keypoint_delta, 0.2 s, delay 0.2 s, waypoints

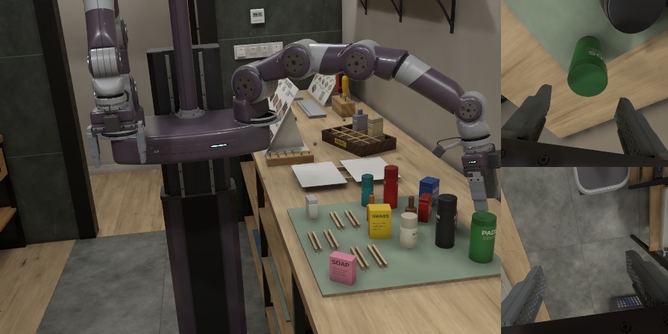R -331 389 1177, 0 100 0, 99 0 12, 94. L 521 537 1152, 19 97 -15, 62 0 78, 76. Base. Camera 705, -2 34 94, 100 7 0

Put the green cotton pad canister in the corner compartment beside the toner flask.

R500500501500500499500500499 L499537505499501500499501500 B501500500
